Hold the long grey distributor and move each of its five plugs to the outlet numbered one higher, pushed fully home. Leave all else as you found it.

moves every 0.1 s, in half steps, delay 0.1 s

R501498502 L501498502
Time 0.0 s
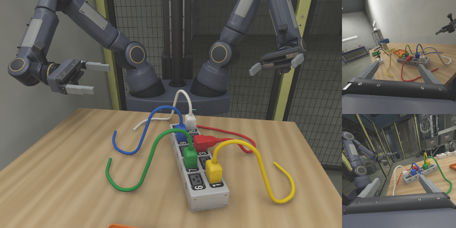C528 R450552401599507487485523404110e402496467 L572549408437507422429536561110e588477486

R501500502 L501500502
Re497498497 Le507496495
Re493494494 Le513492489
Re493490492 Le519488484
Re491488488 Le524488480
Re489486487 Le527486476
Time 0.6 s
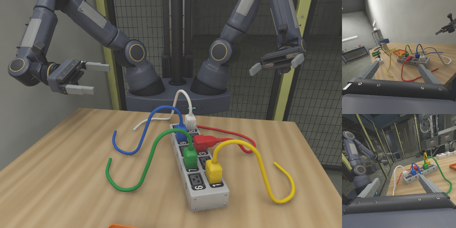C528 R450552401599507487485523404110e401494466 L572549408437507422429536561110e590476484

Re486486486 Le533484474
Re485484484 Le536484471
Re487484484 Le537486468
Re487484484 Le538488470
Re487484484 Le538488470
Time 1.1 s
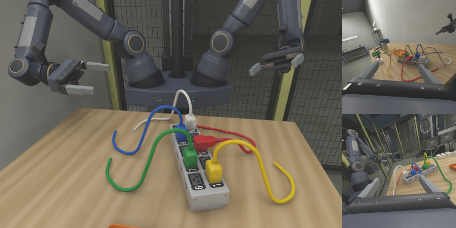C528 R450552401599507487485523404110e398490462 L572549408437507422429536561110e599471477

Re486484482 Le538490470
Re487486484 Le536492471
Re488488485 Le531494475
Re489490487 Le525496477
Re492492490 Le522496481
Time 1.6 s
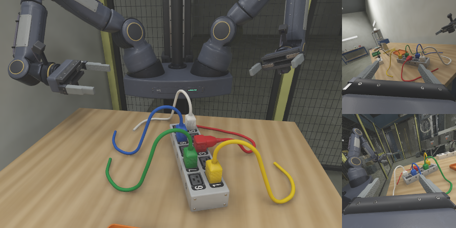C528 R450552401599507487485523404110e394486458 L572549408437507423429536561110e609469470

Re495492491 Le518496486
Re495494493 L501498502e513498490
R501496502 Le508498493
R499496503
hold
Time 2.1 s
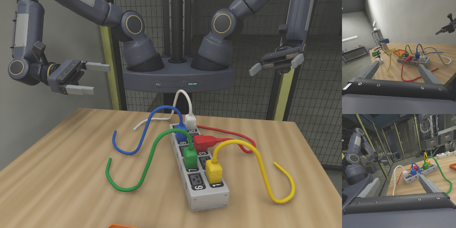C528 R450552401599507487485523404110e392484456 L573549408437507422429536561110e613468466

hold
hold
R503500497494498500460 L493498498503500497460
R506502489487496501460 L486500491506502493460
R511504479479494502460 L472504479512506487460
R517506472473492502460 L462506470517506478460
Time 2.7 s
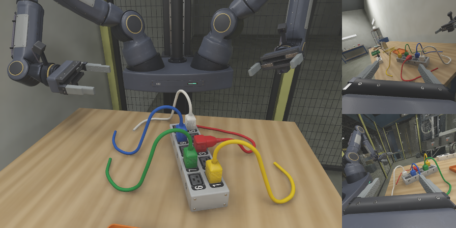C528 R451552400599507488487519403109e392486455 L571550407437511423430537562104e612467466

R518510465467490504460 L455506466520506475460
R518510463463490504460 L450506466522508474467
R520510462463490504460 L449508464524508473500
R520510462465490503460 L451508463524508473500
R521512462463488504463 L451508463523508472500
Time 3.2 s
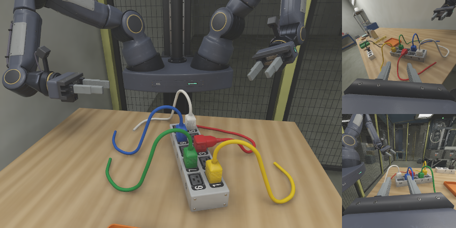C528 R456555390600507495496488401037e392493447 L559552397437538432444537574043e600457467

R521512462463490504500 L454508464523508472500
R522510463461490505500 L454506464524508473500
R522510463463490504500 L456506465524508473500
R525512465465488503500 L456506464524506473500
R523514465465490505500 L456504465522506474500
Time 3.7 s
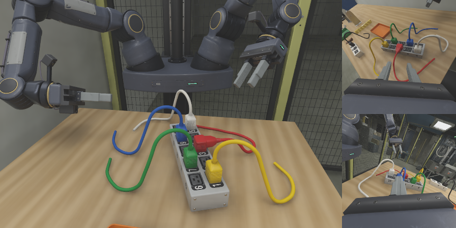C528 R461558379600509503507454411000e396502438 L546554387446567450459532586043e591454464

R524512467463490504500 L455504466522508474500
R526512466463490504500 L455504466521508472500e409494449
R528514468465490503500 L456506465523506472500e406502451
R531514469463490504500 L455504466523506472500e399510451
R531516471463490504500 L456502465523506472500
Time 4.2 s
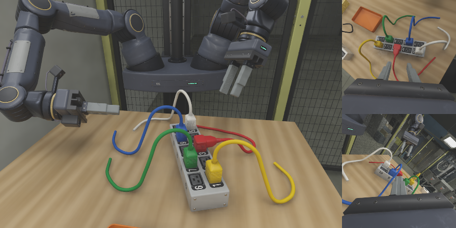C528 R467562371599514508516430430000e401510429 L535556377460585467471523593043e570452451

R534514472463490504500 L457502467524508473500
R537516473464488506500 L460504468522508474500
R538516477464488506500 L462502470519506478500
R540516482463490504500 L469500476516506481500
R541516484463490504500 L476500482513506484500
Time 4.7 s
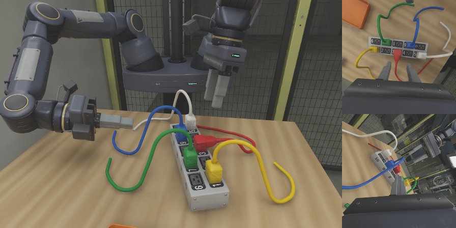C528 R477567362597522514526411463000e409516422 L522557367484598491482506598043e546459439

R541516490465490503500 L482500488509504490500
R541514495467490502500 L491500493504502494500
R536512499471492503500 L497498499501500497500
R529508502477494502500 L501498502
R519506503484496502500
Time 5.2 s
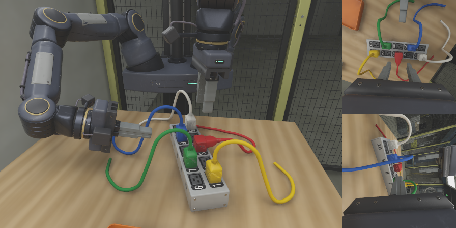C528 R488572359595529514529404496000e415519418 L518557363493600499485500599043e538465434

R513502501490498502500 L501498502500500500500
R507500502
hold
hold
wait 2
R501498504
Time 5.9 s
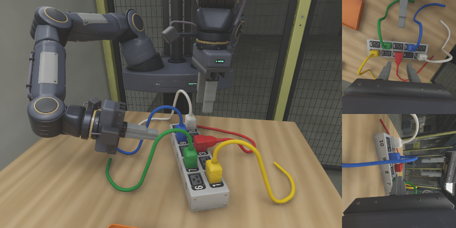C528 R490573359594531514530405504000e416518418 L518557363493600499485500599043e538466434

R504496505 L503498503
hold
hold
hold
R510502503 L501506502
R523508504 L501516502
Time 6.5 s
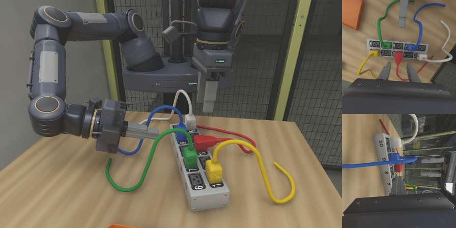C528 R491573359594531514530405504000e415518418 L518557363493600499485500599043e538465434

R542516507 L501532502
R557522510 L500544500
R569528512 L500556500
R571528511498500501500 L498562501
R557522510 L497560503
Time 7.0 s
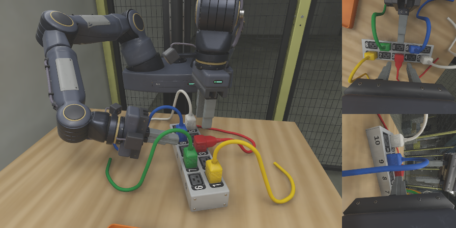C528 R505579361594531514530405505000e420521415 L517568363493600499485500599043e537469430

R534516506 L498550501
R517522504500500500500 L498540501
R505528502 L498532501
R501524502 L499522503
R499528503 L501514502
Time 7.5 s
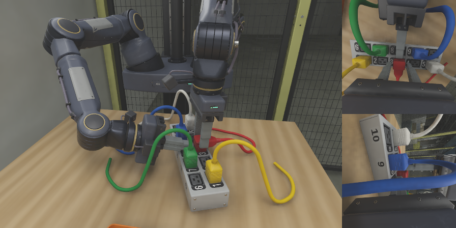C528 R511584362594530514529404505000e425525413 L516580363493600499485500599043e535475425

hold
R499528503 L502502499
L502500499
hold
hold
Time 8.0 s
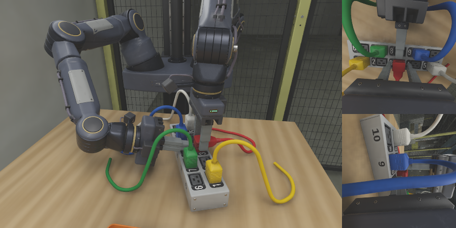C528 R511583362595527514527404505000e425527413 L516582363493600499485500599043e534477424

hold
L502498499
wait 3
L503498501500500500460
L503498501500500500460
L502498499500500500460
hold
L503500501501500502465
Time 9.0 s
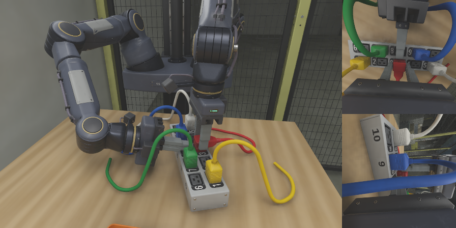C528 R511583362595527515527404505000e425528413 L517582363493600499485500599035e535477424

hold
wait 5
R501532502 L502486499
R501536502 L502474499
L502462499
L501450502
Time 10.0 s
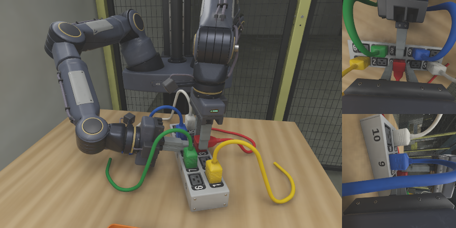C528 R511583362595526515526403505000e425528413 L517582363493600499485500599033e535477424

L500452506
L500474515
L496496529
L494502545
L496504549
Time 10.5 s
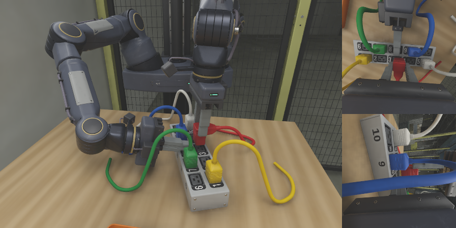C528 R511583362595526515526403505000e425528413 L516574365492600499485500599033e536471429

L496506545
L498508529
L501506513
L501504504
hold
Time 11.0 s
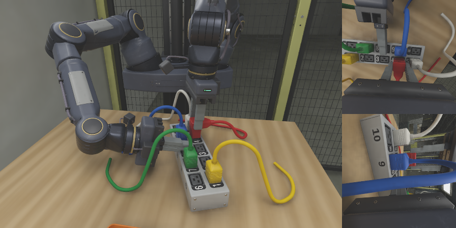C528 R511583362595526515526403505000e425528413 L515576375493600499485500599033e535467433

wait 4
L503500501
hold
hold
L502500499
hold
hold
L502502499
hold
L502506499
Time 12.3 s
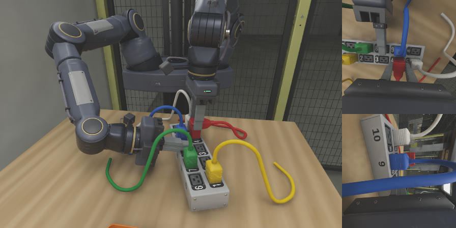C528 R511583362595526515526403505000e425528413 L515576375492600499485500599033e535467433

L502508499
L502510499
L502510499
L502512499
hold
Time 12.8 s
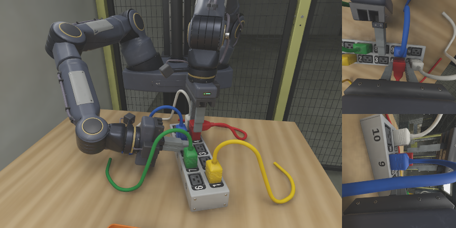C528 R511583362595526515526403505000e425528413 L515578375493600499485500599033e535468432

hold
L502514499
R501534504 L502526499
R501532504 L502536499
L502536499
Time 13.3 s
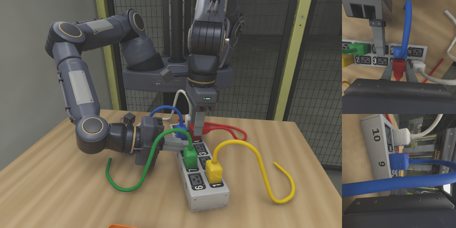C528 R511583362595526514526404505000e425528413 L515581375492600499485500599033e534469431

L502538499
L502534499
hold
L502530499
R501530504 L502514499
L502498499
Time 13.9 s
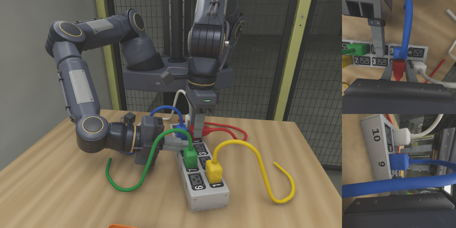C528 R511583362595527514527404505000e425528413 L515582375492600499485500599033e534470430

L502494499
hold
hold
L502494499500500500510
hold
hold
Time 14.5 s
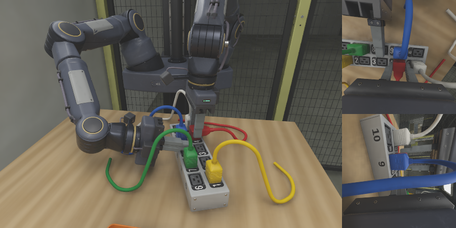C528 R511583362595527514527404505000e425528413 L515582375493600499485500599033e534470431

hold
hold
hold
L501496502
L501484502
L496474500499500498500
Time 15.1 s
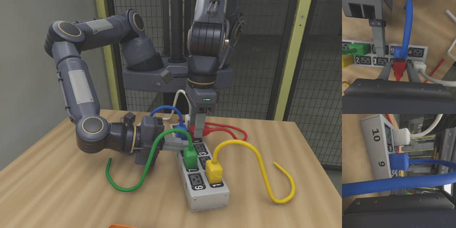C528 R511583362595527514527404505000e425528413 L515581375493600499485500599043e534469431

L484466498500500496500
L473472496502500493500
L464486495503500490500
L469508497501500491500
L478524498500500496500
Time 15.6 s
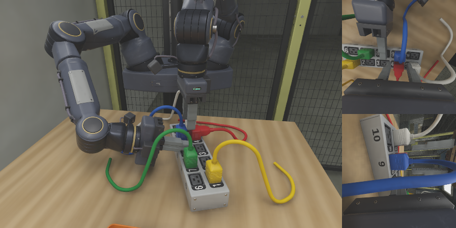C528 R511583362595527514527404505000e425528413 L509574374498600500485500599043e529469434

L489530498
L497524499
L501514502
hold
hold
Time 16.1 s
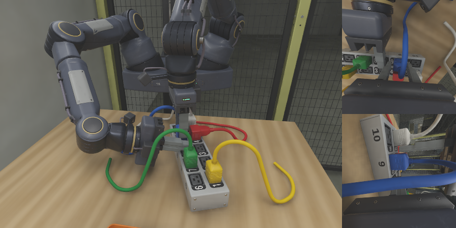C528 R511583362595527514526404505000e425528413 L505580374500600500485500599043e525473432

hold
L502500499500500500460
L502500499500500500460
L503500501500500500460
L504500499498500501466
hold
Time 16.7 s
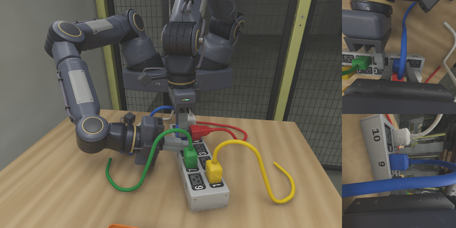C528 R511583362595527514527404505000e425528413 L505580374500600500485500599033e524473432

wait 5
L504488499
L504474499
L504462499
L503450501
L500454506
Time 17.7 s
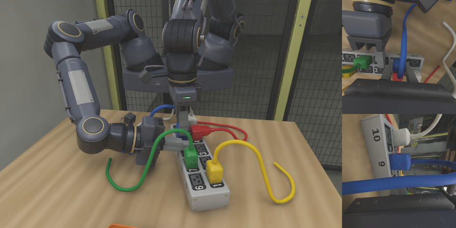C528 R511583362595527514526404504000e425528413 L505577374500600500485500599033e525472433

L500478515
L497496531502500499500
L494502545
L496506549
L496508545
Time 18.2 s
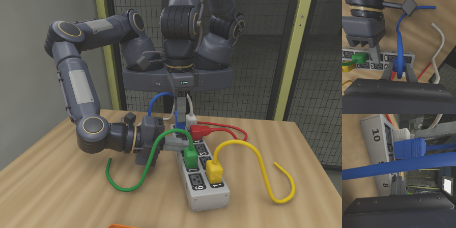C528 R511583362595527514526404505000e425528413 L504573381500600500485500599033e526466438

L496508529
L500506515
hold
L501500502
hold
hold
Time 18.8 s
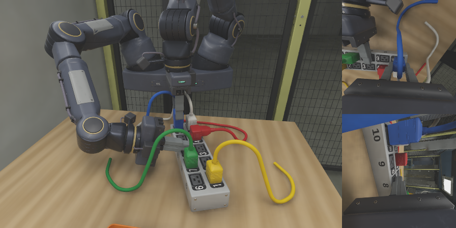C528 R511583362595527514526404505000e425528413 L503574387500600500485500599033e525464441

hold
L503502501
L505504502
L503506503
L503506501
L503510501
L503510501
